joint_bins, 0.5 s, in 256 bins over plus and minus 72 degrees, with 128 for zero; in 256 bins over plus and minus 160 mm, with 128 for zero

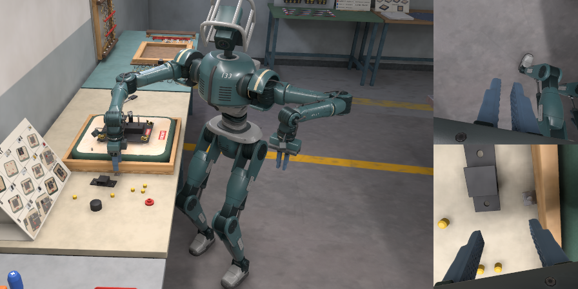R joints 84 23 -91 64 -94 85 93, 580 -154 86, 0 0 -100, -79 -61 0, 58. L joints 72 102 -66 121 97 -94 26, 294 453 187, -1 -1 -100, 11 -99 1, 14. Torso joints 397. Base. Camera 1527 1004 1030, -71 -49 -50, -59 81 4

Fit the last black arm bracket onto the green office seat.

128 129 128 130 128 128 129 134 128 129 128 129 128 128 128 33 128 193 169 113
